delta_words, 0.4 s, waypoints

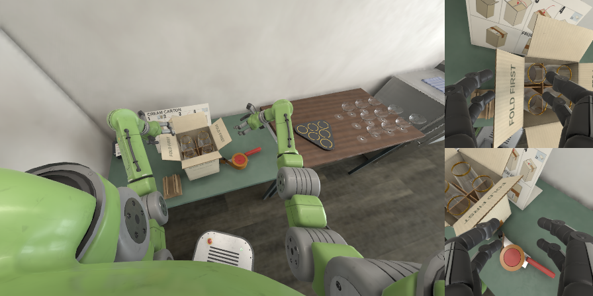R 102 596 562, -57 74 36, 54 0 84, 54, tips 19 -35 146, 18 35 146, -18 36 147, -18 -35 147. L -296 574 477, 14 87 48, 90 -31 31, 76, tips 18 46 146, 18 -46 146, -18 -46 146, -18 46 147. Base. Head 12 55. Camera 925, 0 82 57, 100 0 0

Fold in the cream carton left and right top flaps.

R left 28 down 38 near 8 ccw 1 close 9t500503499i500495500m500496499r500504499 L right 16 down 36 away 4 ccw 1 tipright 1 open 1t500500500i500499500m500500500r500500500 B500500500
